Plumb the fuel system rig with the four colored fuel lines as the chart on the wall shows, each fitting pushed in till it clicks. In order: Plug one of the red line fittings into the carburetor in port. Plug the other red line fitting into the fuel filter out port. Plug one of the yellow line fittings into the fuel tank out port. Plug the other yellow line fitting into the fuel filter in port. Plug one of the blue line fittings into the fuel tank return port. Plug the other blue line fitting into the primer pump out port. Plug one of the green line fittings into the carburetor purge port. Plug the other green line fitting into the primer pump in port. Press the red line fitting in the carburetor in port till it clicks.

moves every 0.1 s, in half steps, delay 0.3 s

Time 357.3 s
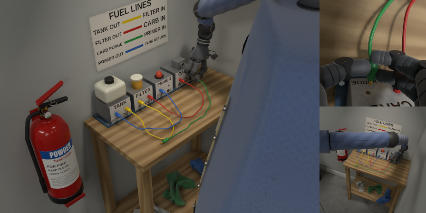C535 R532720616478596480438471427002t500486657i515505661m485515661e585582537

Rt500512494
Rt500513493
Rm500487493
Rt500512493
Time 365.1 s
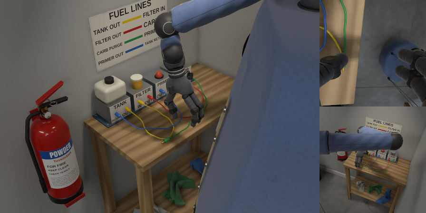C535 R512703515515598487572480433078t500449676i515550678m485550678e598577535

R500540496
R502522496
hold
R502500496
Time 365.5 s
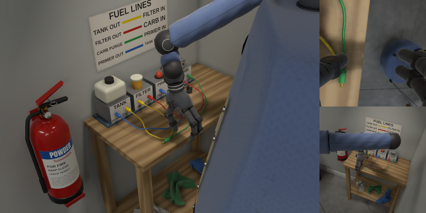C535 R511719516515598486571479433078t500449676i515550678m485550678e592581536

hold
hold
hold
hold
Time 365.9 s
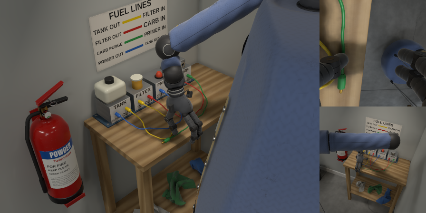C535 R512722515514598486571480433078t500449676i515550678m485550678e591581536

R503496498
hold
hold
R501498497
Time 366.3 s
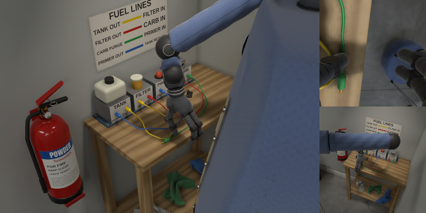C535 R512723515514598486571480433078t500449676i515550678m485550678e591581536

hold
hold
hold
hold
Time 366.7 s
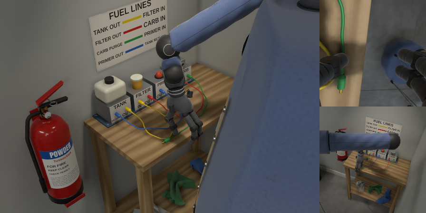C535 R512723516514598486571480433078t500449676i515550678m485550678e591581536

R501498497
R501500497
R506500501
R514498508
R523498514
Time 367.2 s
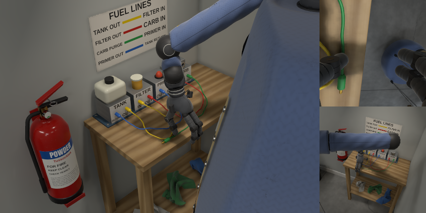C535 R512723516514598486571480433078t500449676i515550678m485550678e591581536

R531498519
R534500521t500500501
R536500523
R536498523
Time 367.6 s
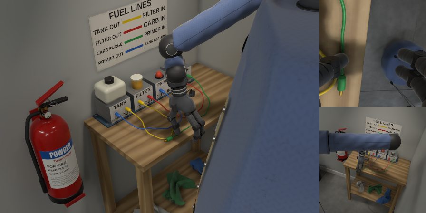C535 R515723518514598486571480433078t500449676i515550678m485550678e594581536

R537498524
R537500524
R536500523499500498500
R533498519t500499500
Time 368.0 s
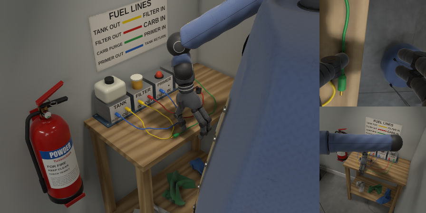C535 R522723523514598486572481433078t500449677i515550678m485550678e600579534

R531498519
R523500514
hold
hold
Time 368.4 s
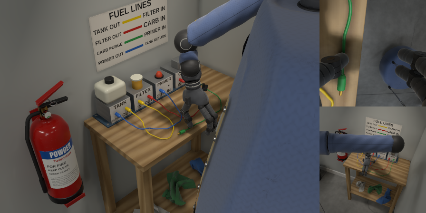C535 R529723528514598486572480433078t500449677i515550678m485550678e605577532

hold
hold
R501484497t500498500
R501472497501502497500
R501466497502502499500t500499500
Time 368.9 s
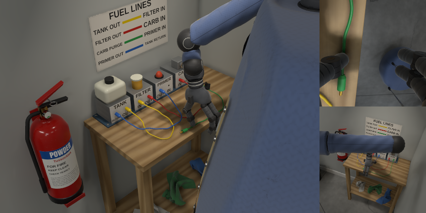C535 R531723530514598486572480433078t500449677i515550678m485550678e607576532

R500464496503500501500t500501500
R498458497505500504500t500501500
R493454497506500506500
R481460500508500509500
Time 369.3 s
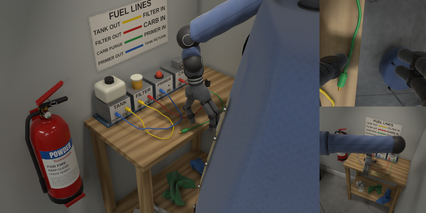C535 R531719530514598487571480432079t500448677i515550678m485550678e609575531

R463470502509500511500
R447478505511500510500
R438486506511500510500
R444492505509500511500
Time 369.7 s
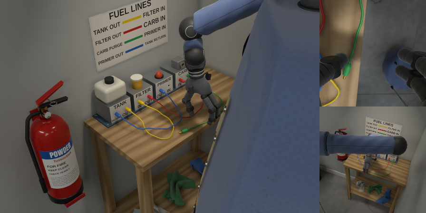C535 R529711530510599491572487432079t500449677i515550678m485550678e614572529

R460492504508500509500
R481492500
hold
hold
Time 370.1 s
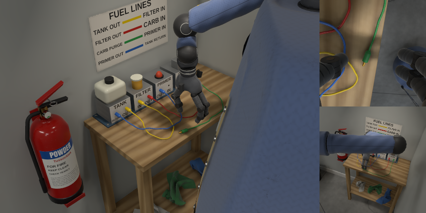C535 R517708532503600498572496431079t500449677i515550678m485550678e611573530

hold
R501506497500502500500t500504499i500496499m500496499
R501512494500504500500t500510491i500488487m500488487
R501514494501506502500t500512486i500488486m500488486
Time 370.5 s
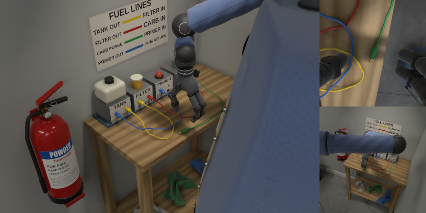C535 R515708532501600500572499431079t500449677i515550678m485550678e611573530

R501514494501506502500t500512484i500488485m500488485
R501514494500506500500t500510489i500490492m500490492
R501514494500506500500i500489496m500489496
R501514494501506502500t500504498i500491498m500490498
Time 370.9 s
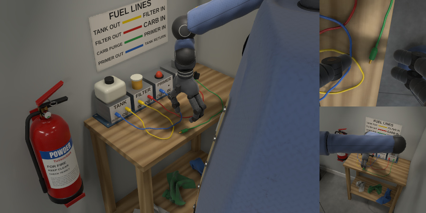C535 R514710532501600500571500429058t500458669i515538668m485538668e610574531

R501516494501506502500t500503500m500494500
R501514494500506500500t500503500i500496500m500496500
R501514494500506500500t500506500i500497500
R501514494500506500500t500503500i500499500
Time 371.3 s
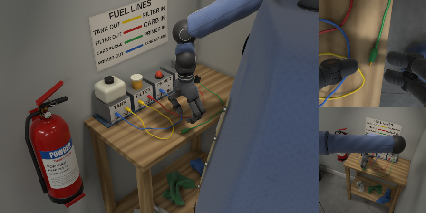C535 R515714532500600500567500426036t500468658i515527660m485527660e609574531

R501514494500506500500t500507498i500497498m500496498
R501514494501506502500t500500499i500499500m500499500
R500514496501506502500t500504498i500496498m500496498
R500514496500506500500t500501501i500501501m500501501
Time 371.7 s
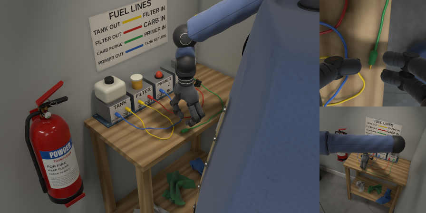C535 R515718531500600500564500423028t500473658i515523660m485523660e607575532

R501514497500506500500t500502500i500499500m500499499
R501514497501506502500t500500502i500502501m500502501
R502514496501506502500i500501501
R502514496500506500500
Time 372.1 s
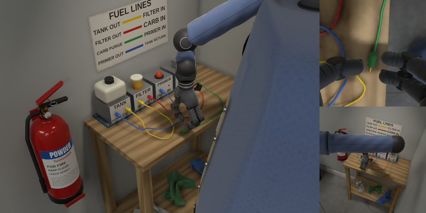C535 R514721531500600500561500421022t500476657i515521659m485520659e606576532

R501514497500504500500
R501514497
R501514497
R501514497
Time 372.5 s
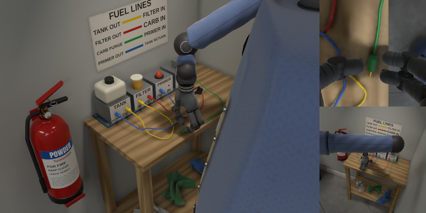C535 R515725531500600500557500418023t500476659i515522660m485522660e605577532

R501514497
R501514497
R501512497
hold
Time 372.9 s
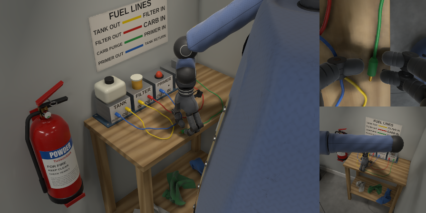C535 R514729531500600500557500418024t500476659i515522660m485522660e603578533

hold
R502500496500502500500t500504500i500496500m500496500
Rt500505500i500495500
Rm500495500
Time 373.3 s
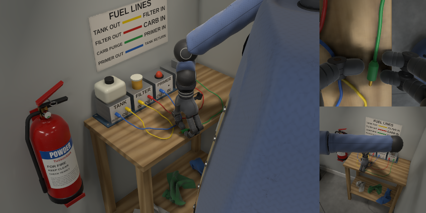C535 R514731531500600500557500418023t500476658i515522660m485522660e602579533

Rt500503500i500495500m500496500
Rt500503501i500496501m500496501
Ri500496501m500496501
Rt500503501i500496501m500496501
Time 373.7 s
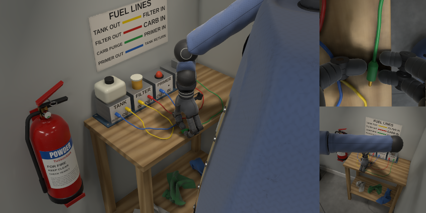C535 R515731531500600500556500417015t500480658i515518660m485519659e602579533

Rt500498500i500495500m500501500
Ri500495500m500501500
Ri500494500
Ri500495500
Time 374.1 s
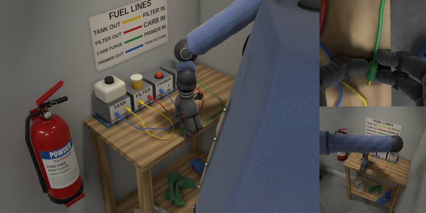C535 R515731530500600500556500417009t500483659i515514660m485515660e602579533

Ri500495500
Ri500495500
Ri500495500
Ri500495500
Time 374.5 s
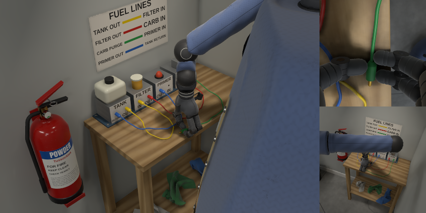C535 R515731530500600500556500417009t500481658i515510660m485515660e602579533

Rt500505499i500497499m500497499
Rt500512495i500493495m500492496
Rt500518491i500488492m500487493
Rt500518489i500486491m500486492
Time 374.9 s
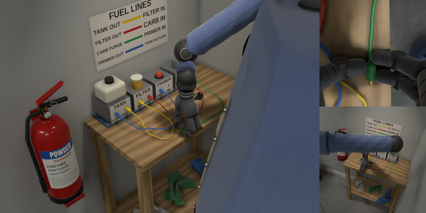C535 R515731530500600500556500417009t500480658i515507660m485516660e602579533

Rt500516490m500486493
Ri500486492
hold
Rt500515492
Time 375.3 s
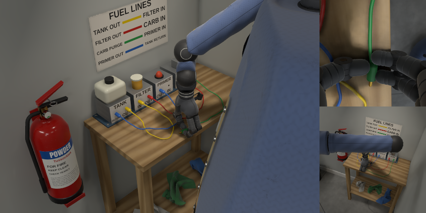C535 R515731530500600500556500417003t500485657i515506659m485514659e602579533

hold
R499486498
R499474498
R499462498500502500500
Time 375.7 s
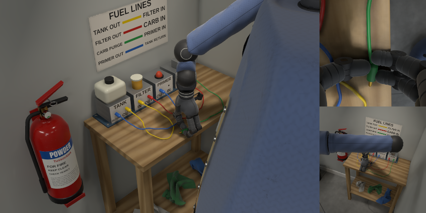C535 R515731530500600500556500417003t500485657i515506659m485514659e602579533

R497456499500504500500
R493444504500508500500t500515491i500485491m500484492
R489434509498512501500
R483440518497512499500
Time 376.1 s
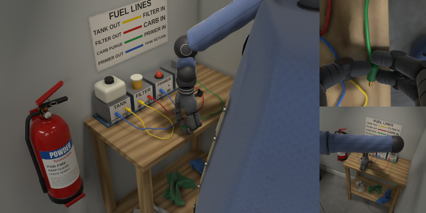C535 R515727531500600500555500417002t500486657i515506660m485515660e604578533

R475454528497512499500
R473474532497510499500
R475482535497510499500t500513493i500487492m500486493
R482488547497522499500t500511495i500489494m500488495
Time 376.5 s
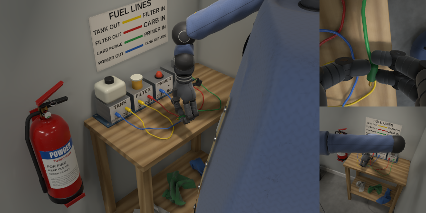C535 R512715534499600499548499412002t500486657i515506660m485515660e607575532

R489488561496536500500
R500488571491546501500t500513493i500487492m500487493
R510488576489554502500t500515492i500485490m500485492
R515490576491556501500t500516490i500484489m500483491
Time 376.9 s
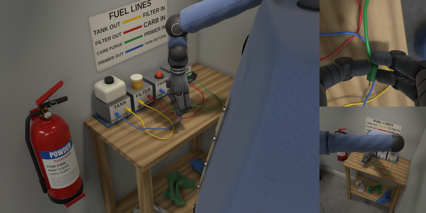C535 R507712543499600496536497407003t500485657i515506661m485515660e604576533

R516490575492556503500
R515490573492556503500
R516492575491556501500
R515492573491556501500
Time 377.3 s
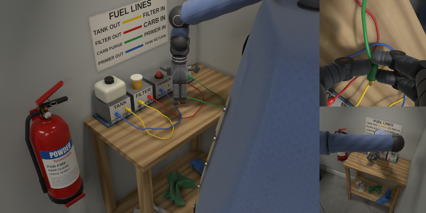C535 R508710559495599489499489401002t500486657i515506661m485514661e604576533

R515494573491556501500
R511502574492554503500
R502514570492546503500
R492530559497530502500
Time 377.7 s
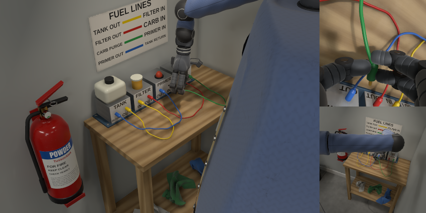C535 R511709575488598485459482411002t500486657i515506661m485514661e604576533

R484542546e436524519
R481542531e440522517
R485530517e454518513
R493514504t500515491i500485490m500484491
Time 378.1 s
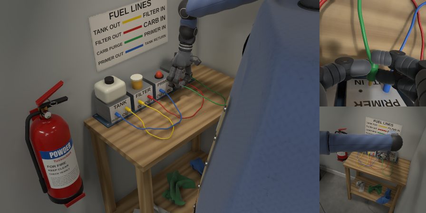C535 R511714589483597484436476427002t500486657i515506661m485514661e598579534

Rt500512493i500488492m500487493
R502496496t500511494m500488494
R501498497500500500500
hold
